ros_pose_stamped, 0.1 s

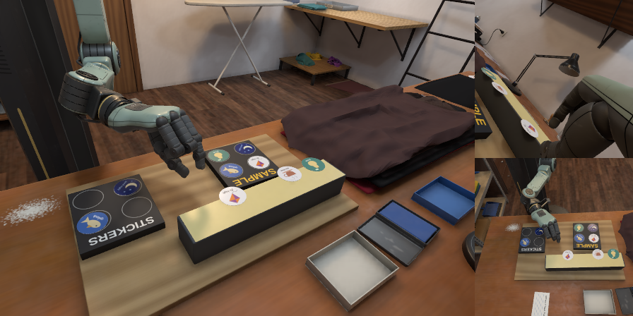R 378 -430 126, 54 -38 -75, 70 -29 65, 12, tips 19 34 148, 21 78 150, 8 53 90, -14 48 80. Base. Camera 430 -871 457, 7 81 -58, 100 -5 6
pose: {position: {x: 0.3780, y: -0.4303, z: 0.1262}, orientation: {x: 0.791, y: 0.500, z: 0.133, w: 0.326}}
gripper: {position: 0.0120}
thumb: {thumb_x: 0.0191, thumb_y: 0.0342, thumb_z: 0.1484}
index: {index_x: 0.0207, index_y: 0.0777, index_z: 0.1500}
middle: {middle_x: 0.0080, middle_y: 0.0529, middle_z: 0.0897}
ring: {ring_x: -0.0135, ring_y: 0.0485, ring_z: 0.0797}
base: {forward: 0.0000, left: 0.0000, turn_left: 0.000}

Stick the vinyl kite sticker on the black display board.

pose: {position: {x: 0.4056, y: -0.4399, z: 0.1218}, orientation: {x: 0.778, y: 0.476, z: 0.174, w: 0.370}}
gripper: {position: 0.0119}
index: {index_x: 0.0201, index_y: 0.0773, index_z: 0.1504}
middle: {middle_x: 0.0080, middle_y: 0.0530, middle_z: 0.0895}
ring: {ring_x: -0.0135, ring_y: 0.0485, ring_z: 0.0798}
